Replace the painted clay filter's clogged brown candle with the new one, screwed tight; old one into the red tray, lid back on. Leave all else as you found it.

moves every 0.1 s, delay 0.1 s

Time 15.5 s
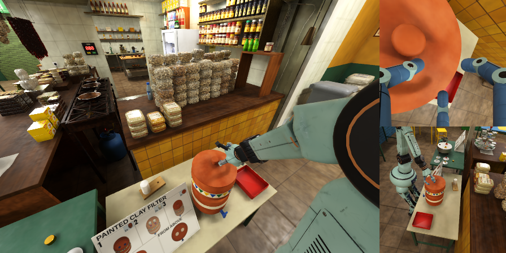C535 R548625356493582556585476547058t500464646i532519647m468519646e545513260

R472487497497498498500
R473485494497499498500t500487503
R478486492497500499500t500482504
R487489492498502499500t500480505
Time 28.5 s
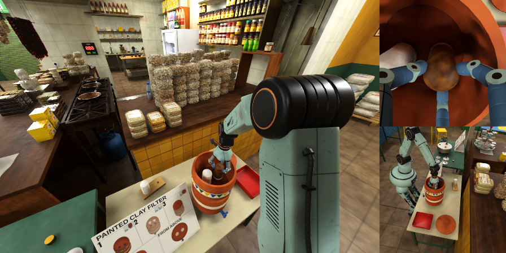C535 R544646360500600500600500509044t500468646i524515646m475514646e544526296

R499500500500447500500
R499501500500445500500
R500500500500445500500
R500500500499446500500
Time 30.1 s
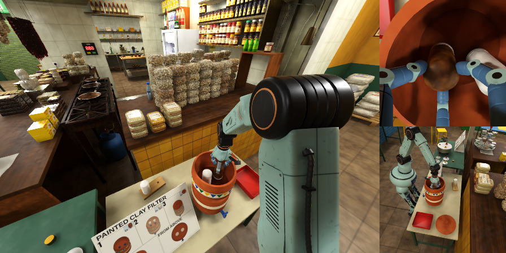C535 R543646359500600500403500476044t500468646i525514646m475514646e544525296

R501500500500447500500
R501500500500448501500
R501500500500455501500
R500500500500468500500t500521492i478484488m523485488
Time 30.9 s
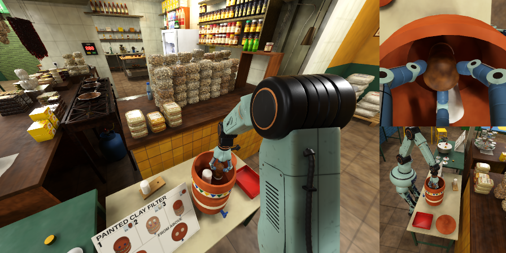C535 R543646359500600500480500402046t500466646i526515646m474515646e544525295

hold
R500499500500502500500
R500495501500513500500t500502500
R500491501500526500500
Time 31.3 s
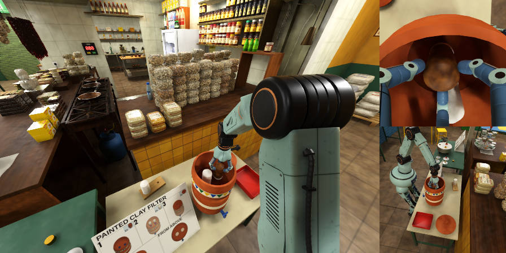C535 R543646359500600500478500402051t500464646i528516646m472516646e544525295

R500491501500539500500
R500493501500550499500i502501500m498501500
R500496500500554499500t500499500i503501500m497502500
R499499500500555500500
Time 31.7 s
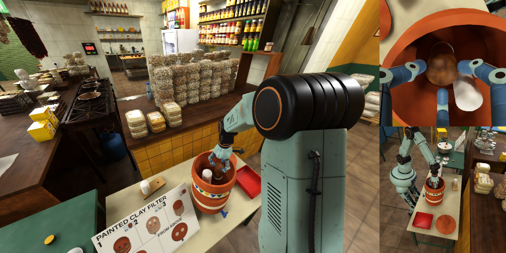C535 R543643359500600500430500429050t500466646i528516646m472516646e544524294

R499500501500555500500
R500500501500555500500
R500500501500554500500i501501500
R500500501500553500500
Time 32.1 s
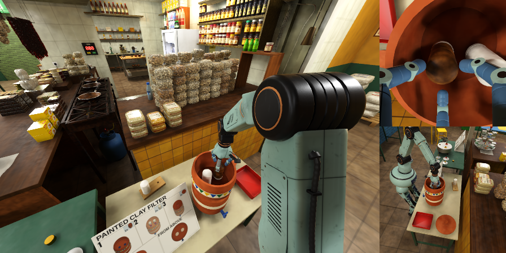C535 R543642360500600500400500505054t500465646i530517646m469518646e544524293

R501500500500554500500
R501500500500554500500
R501500500500555500500
R500500501500555500500
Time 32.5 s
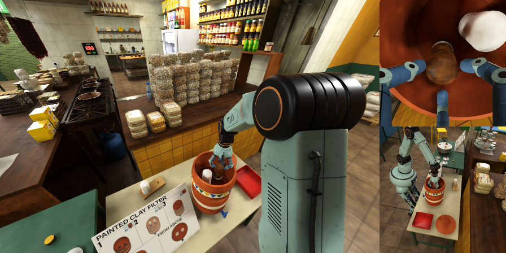C535 R543642360500600500435500576055t500465646i531518646m469518646e544524293

R500500500500553500500
R501500500500554500500
R501500500500555500500
R501500500500555500500
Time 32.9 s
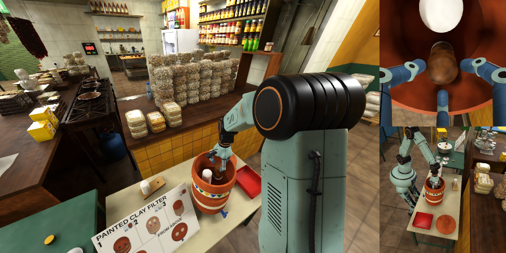C535 R543642360500600500512500599055t500465646i531518646m469518646e544524294

R500500500500554500500
R500500499500554500500
R500500499500554500500
R501500499500554500500
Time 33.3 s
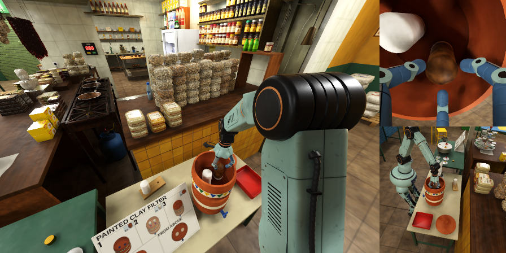C535 R544642360500600500582500557055t500465646i531518646m469518646e544524293

R500500499500555500500
R500500500500555499500
R500500500500554499500
R500501499500555500500
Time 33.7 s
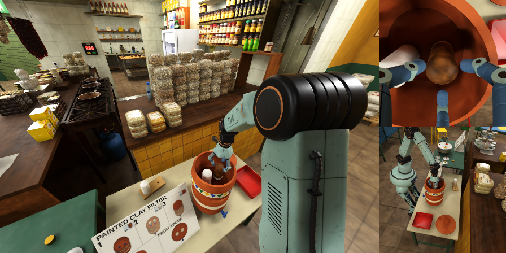C535 R544642359500600500598500478055t500465646i531518646m469518646e544524293

R499503499500554500500
R499505500500552500500
R499507500500545500500
R500508500500532500500t500504500i497498500m504498500
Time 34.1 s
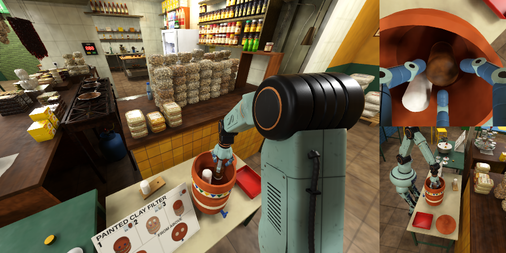C535 R544643359500600500550500413055t500465646i531518646m469518646e544524294

R500507500500518500500
R500504500t500504500i497498500
Rt500499500i497498500m503498500
Ri497498500m499500500
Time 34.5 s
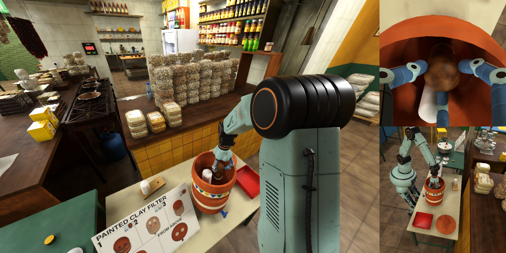C535 R543646359499600500521500402049t500467646i529516646m472516646e544525296

Ri497498500
Rt500506499i494497498m506496498
R500500500500498500500t500517495i482490492m520489492
R500500500500487500500t500526490i471484484m531483484
R500500499500474500500t500527488i469482482m532482482
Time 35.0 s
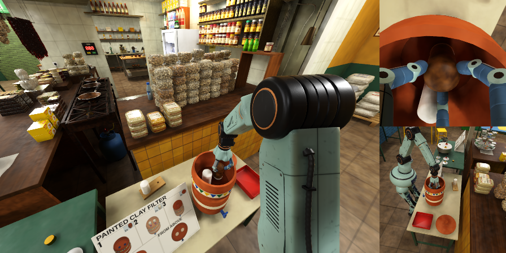C535 R544646359499600500526500403045t500468646i526515646m474515646e544525296

R500500499500461500500
R501500500500451500500
R501499500500446500500
R501499500500446500500
